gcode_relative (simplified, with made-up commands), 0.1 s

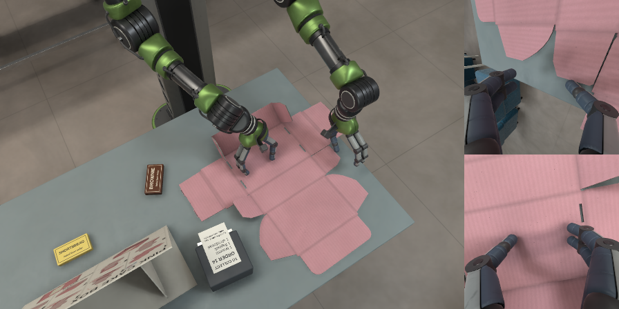R 567 -16 22, 35 -4 -93, -1 -100 4, 80, tips 0 -49 146, 12 48 147, -12 49 147. L 683 230 41, 50 -1 -87, -86 -9 -50, 78, tips 0 48 145, 12 -48 146, -12 -48 146. Base. Camera 1001 -291 1004, -44 19 -87, 47 88 -4

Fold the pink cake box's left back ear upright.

T1 G91 G1 X0.1 Y0.4 Z0.0 A0.0 B0.0 C0.0 S64.8
T2 G91 G1 X0.2 Y1.6 Z4.4 A-4.1 B-0.2 C0.0 S80.5
